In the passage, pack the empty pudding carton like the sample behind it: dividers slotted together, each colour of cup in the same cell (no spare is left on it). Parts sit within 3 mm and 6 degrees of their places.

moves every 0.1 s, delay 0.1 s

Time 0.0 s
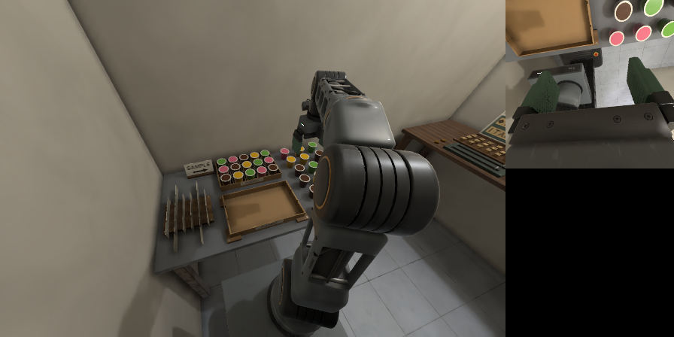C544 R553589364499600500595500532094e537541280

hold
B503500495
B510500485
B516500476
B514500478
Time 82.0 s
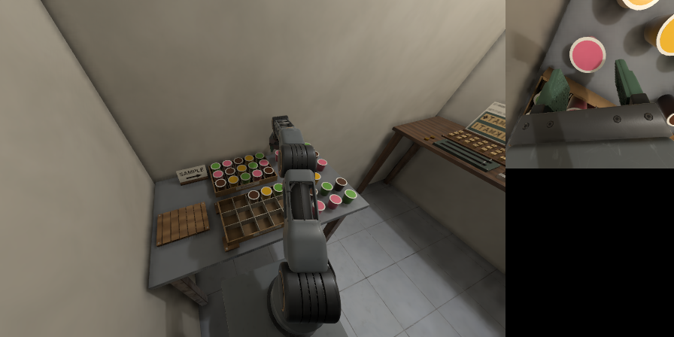C544 R542648435510597523591500458064e536585340

hold
hold
hold
R500508500500500500497
R500516501500500500496
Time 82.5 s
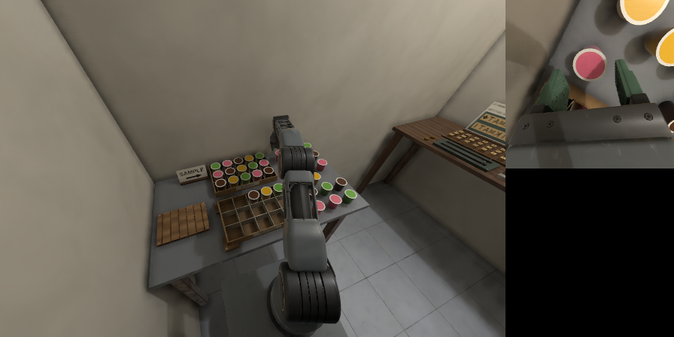C544 R542648437510597524591501458064e536586341

R500520501
R500516500
R500510499
hold
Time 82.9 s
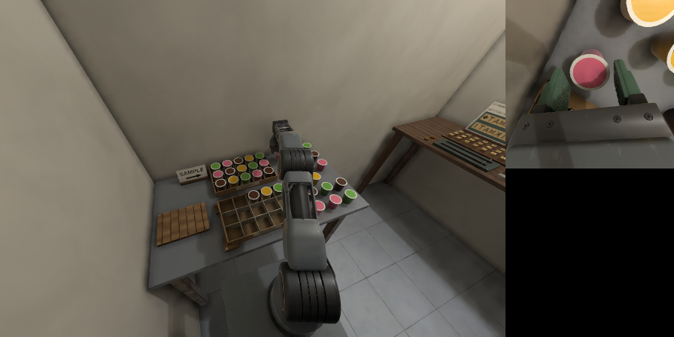C544 R542655437510597524591501458060e536589342

hold
R500499500500500500497
R500499500500500500496
R500500500500500500497
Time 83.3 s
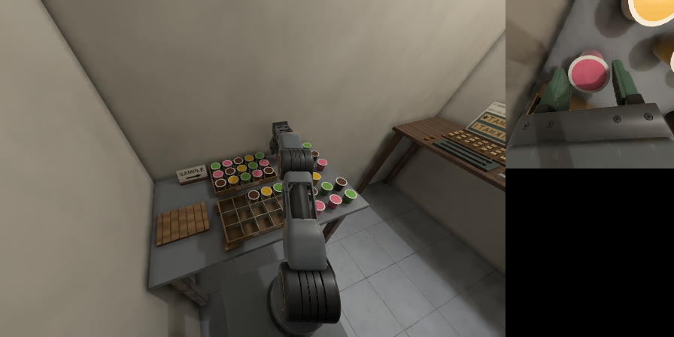C544 R542655437510597524591501458057e536589342

R500500500
R500500500500500500497
hold
R500500500500500500497
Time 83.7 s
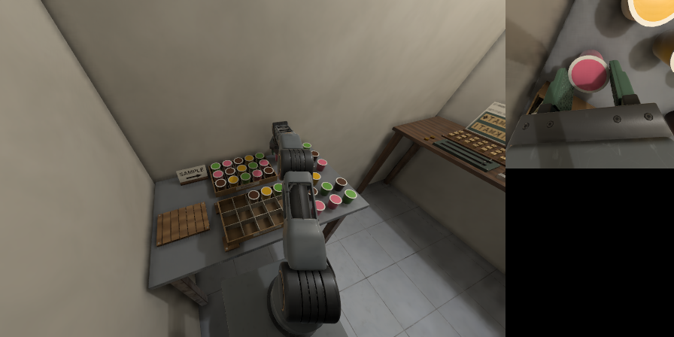C544 R542655437510597524591501458050e536589342

hold
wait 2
R500488500
R500475499
R497460496
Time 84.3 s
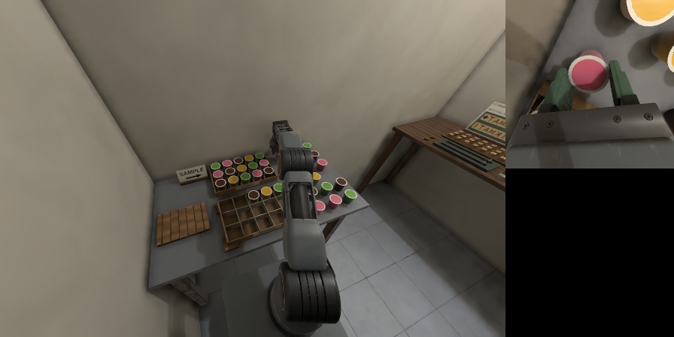C544 R542650437510597524591501458050e536587341

R493456489
R484464475
R475477461
R470490454
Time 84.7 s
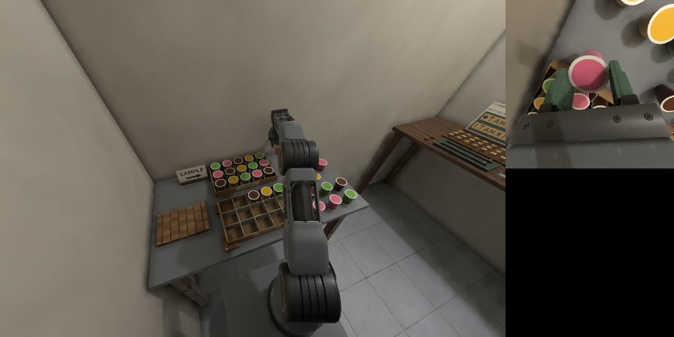C544 R536636427510597524591501458050e533571332

R468497452
R469501452
R468501451
R469501452
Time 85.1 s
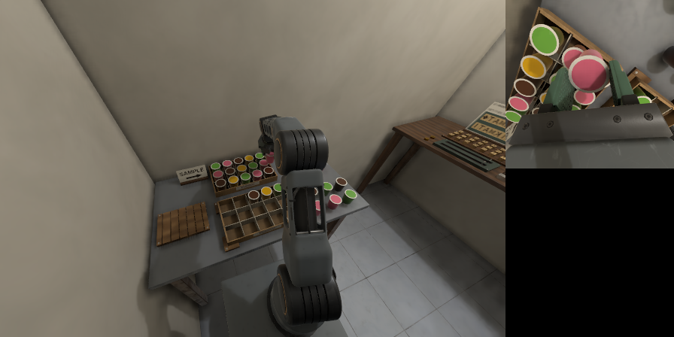C544 R523636407510596524591501458050e529556317

R469501452
R469501452
R469500452
R469501452
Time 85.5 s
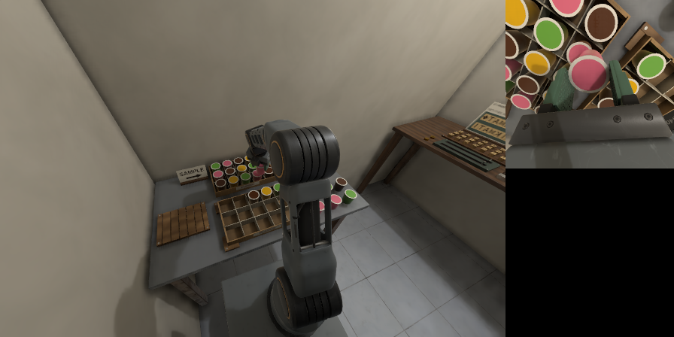C544 R512636390511596524591501458050e526550306

R469501452
R468501452
R468501453
R471507457
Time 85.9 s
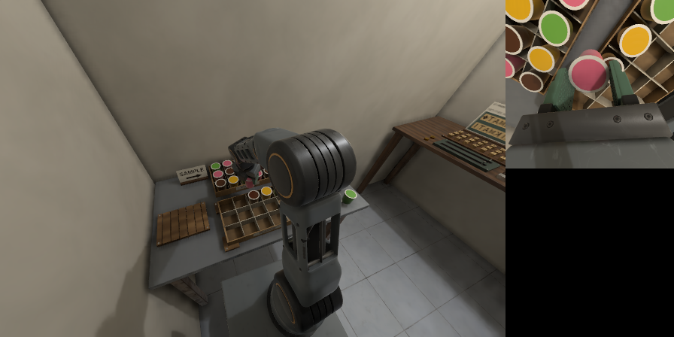C544 R497636367511596524591501458050e524543290

R476514464
R485519478
R493520490
R498513498
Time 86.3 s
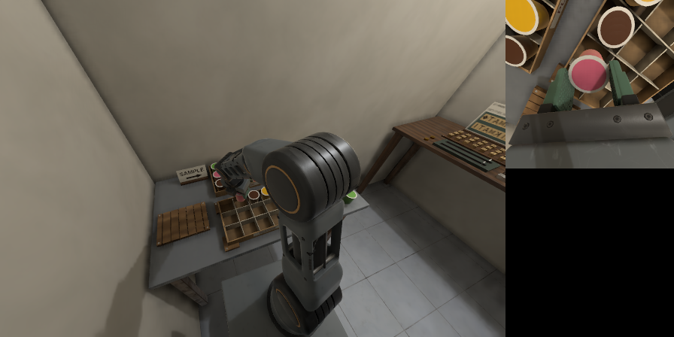C544 R490643357511597524591500458050e522543288

hold
hold
hold
R500500500
hold
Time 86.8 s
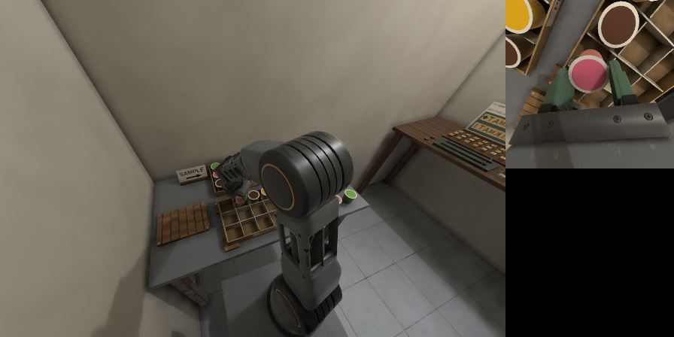C544 R490644357511597524591500458050e522543289

R500504500
R500512500
R500518500
R500520500
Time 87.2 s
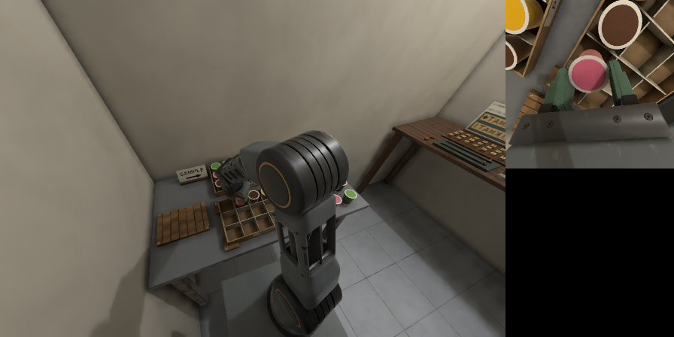C544 R490649357511597524591500458050e520544291

R500517500
R500513500
R500507500500500500510
hold
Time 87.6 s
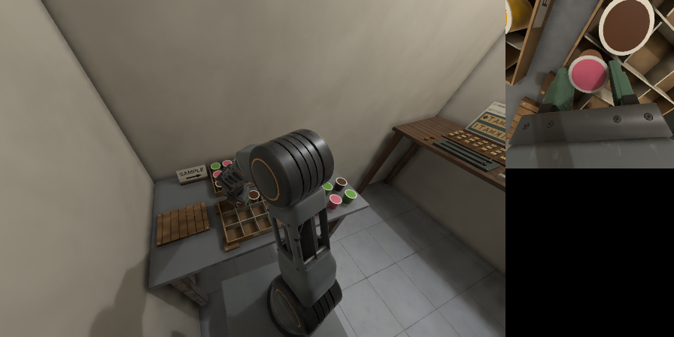C544 R490654357511597524590500457050e518546294

R500500500
hold
hold
hold
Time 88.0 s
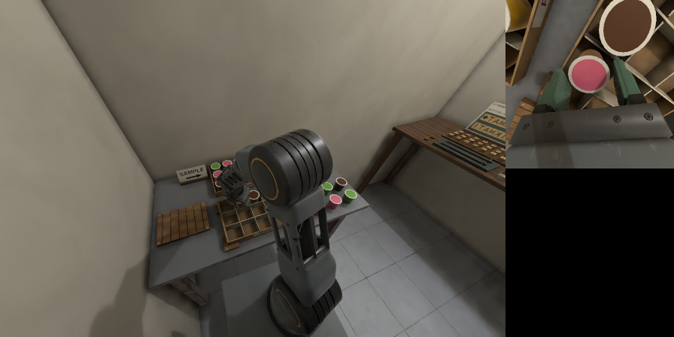C544 R490654357511597524591500458060e518546295

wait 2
R501489500500500500504
R503478501
R513474508499500500500
R526478516497500501500
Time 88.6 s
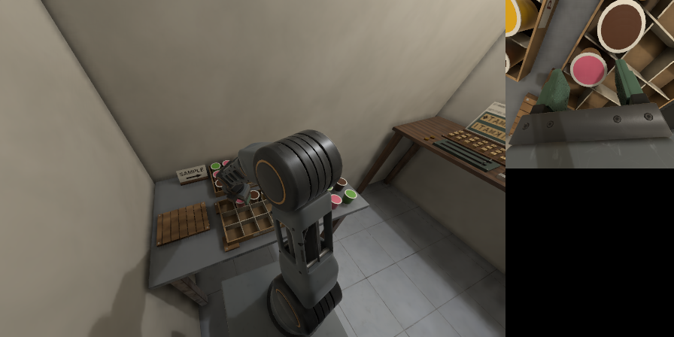C544 R492647358511597523591500458064e521544291

R538488523497500501500
R544497526497500501500
R546503527496500501500
R546503528496500502500
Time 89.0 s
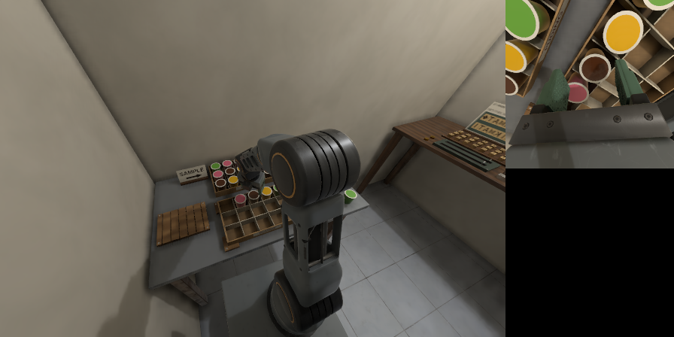C544 R509645368508598518591500458064e527545294

R547503528497500502500
R547503528497500501500
R547503528496500501500
R546503528496500501500
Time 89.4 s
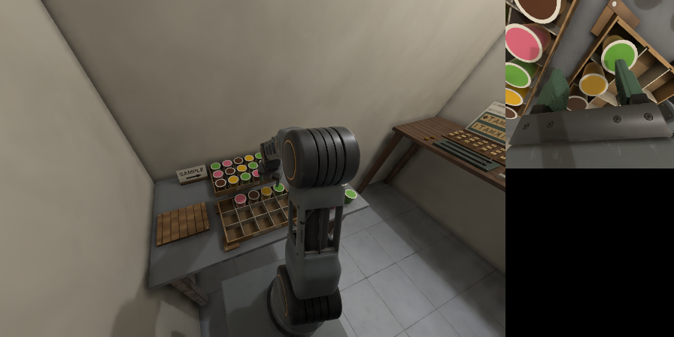C544 R529646380505599513591500458064e532548304

R547503528497500501500
R548503528497500501500
R547503528497500501500
R547503529496500501500
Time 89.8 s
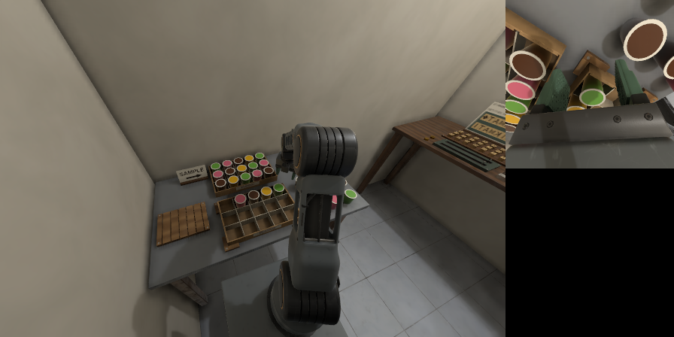C544 R549647392503600508591500458064e540554315

R546503528496501501500
R546503528497501501500
R544502526497500501500
R540502524497500501500
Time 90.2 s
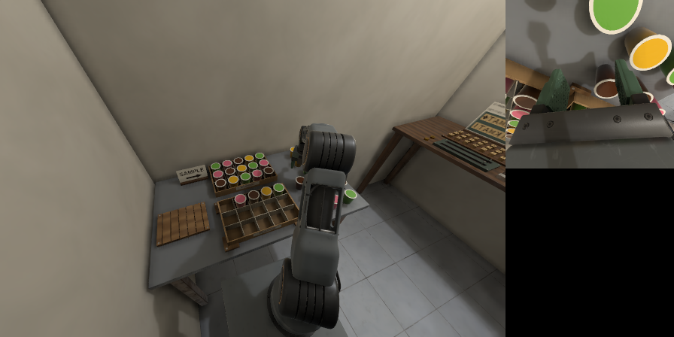C544 R568648403501600502591500458064e549566325

R531502519498500501500
R521502513
R510500507500500500500
hold
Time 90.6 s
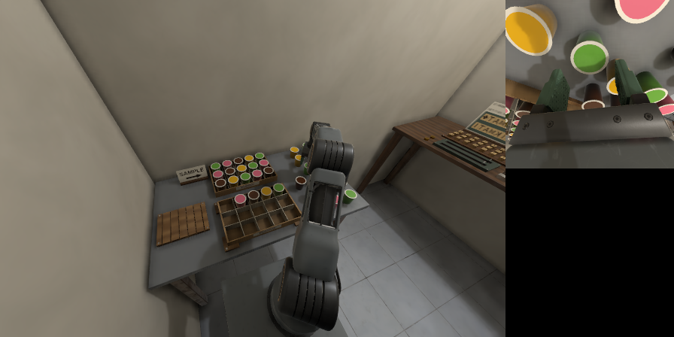C544 R577649409500600500591500458064e553573330

hold
R500500500
R500501500500500500497
R500508500500500500496
R500516500
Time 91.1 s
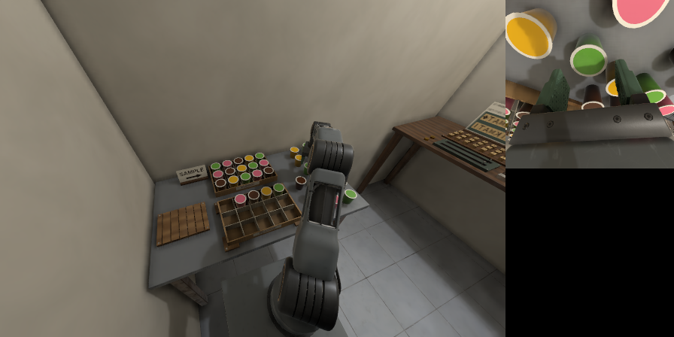C544 R578649409500600500591500458064e554574331

R501519500
R501516501
R500509500
hold
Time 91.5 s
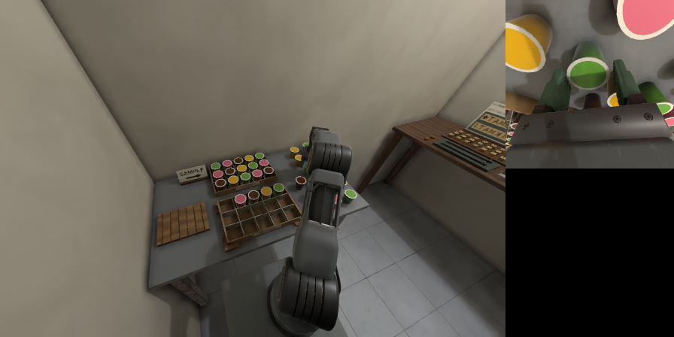C544 R578656409500600500591500458060e555577333

R500500500500500500497
hold
R500500500
hold
R500499500500500500497
